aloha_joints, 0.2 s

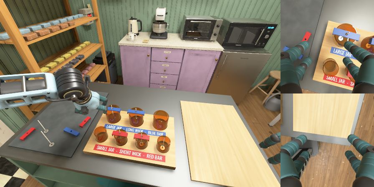R joints 80 118 -51 140 -69 94 -62, 283 -381 232, 20 -1 -98, -4 -100 0, 76, tips 19 -46 131, 19 46 131, -19 46 131, -19 -47 131. L joints 116 47 -114 114 -103 68 -18, 534 172 159, 48 2 -88, 4 -100 1, 65, tips 19 39 131, 19 -42 132, -19 -40 131, -19 41 131. Torso joints 714. Base. Camera 139 -5 546, 78 -3 -62, -4 -100 0
[2.023, 0.828, -1.984, 1.986, -1.799, 1.191, -0.319, 0.58, 0.019, 0.039, 0.131, 0.019, -0.042, 0.132, -0.019, -0.040, 0.131, -0.019, 0.041, 0.131, 1.392, 2.062, -0.892, 2.445, -1.209, 1.645, -1.074, 0.68, 0.019, -0.046, 0.131, 0.019, 0.046, 0.131, -0.019, 0.046, 0.131, -0.019, -0.047, 0.131, 0.714, 0.000, 0.000, 0.000]

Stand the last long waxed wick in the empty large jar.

[2.051, 1.091, -2.026, 2.124, -1.877, 1.151, -0.484, 0.40, 0.019, 0.027, 0.131, 0.019, -0.031, 0.132, -0.019, -0.028, 0.131, -0.019, 0.030, 0.131, 1.391, 2.061, -0.892, 2.445, -1.210, 1.646, -1.074, 0.69, 0.018, -0.046, 0.132, 0.019, 0.047, 0.131, -0.019, 0.047, 0.131, -0.019, -0.047, 0.131, 0.714, 0.000, 0.000, 0.000]
